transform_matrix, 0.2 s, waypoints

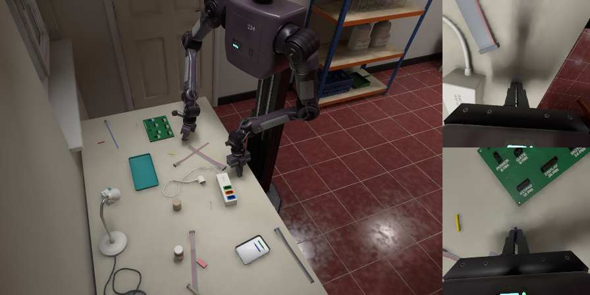R 274 -262 15, 16 -20 -97, -79 -62 -1, 5. L 220 132 14, 6 25 -97, -97 24 0, 2. Base. Camera 987 795 1178, -49 -52 -70, -75 66 4
right matrix: 0.594 -0.788 0.161 0.274 -0.763 -0.616 -0.198 -0.262 0.255 -0.005 -0.967 0.015; gripper: 0.005
left matrix: -0.232 -0.971 0.063 0.220 -0.937 0.240 0.252 0.132 -0.260 0.000 -0.966 0.014; gripper: 0.002
base: 0.000 0.000 0.000

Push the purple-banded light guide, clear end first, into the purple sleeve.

right matrix: 0.607 -0.777 0.167 0.274 -0.756 -0.629 -0.183 -0.262 0.247 -0.015 -0.969 0.024; gripper: 0.000
left matrix: -0.285 -0.957 0.060 0.219 -0.926 0.291 0.242 0.132 -0.249 0.014 -0.968 0.022; gripper: 0.000
